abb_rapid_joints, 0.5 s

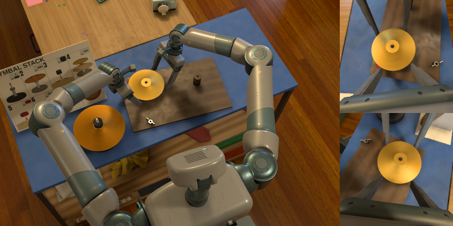R joints 90 35 -101 76 -69 70 -64, 703 -177 46, -6 34 -94, 99 17 0, 101. L joints 100 16 -118 84 111 -47 158, 677 -24 46, 6 -34 -94, -99 -17 0, 101. Torso joints 625. Base. Camera -245 254 1719, 41 -21 -89, -41 -91 2
T_ROB_R: MoveAbsJ [89.8,34.6,-100.7,75.8,-69.5,69.5,-63.5], vmax, fine, tool0;
T_ROB_R: g_MoveTo 100.8;
T_ROB_L: MoveAbsJ [100.4,15.5,-118.3,83.9,111.4,-47.1,158.2], vmax, fine, tool0;
T_ROB_L: g_MoveTo 101.1;
Set_torso [624.6];
Set_base [0.0,0.0,0.0];

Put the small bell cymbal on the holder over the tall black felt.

T_ROB_R: MoveAbsJ [90.1,34.6,-100.6,75.7,-69.3,69.9,-63.6], vmax, fine, tool0;
T_ROB_R: g_MoveTo 71.8;
T_ROB_L: MoveAbsJ [100.7,15.5,-118.2,83.9,111.8,-47.5,158.1], vmax, fine, tool0;
T_ROB_L: g_MoveTo 72.1;
Set_base [-0.1,0.0,0.0];
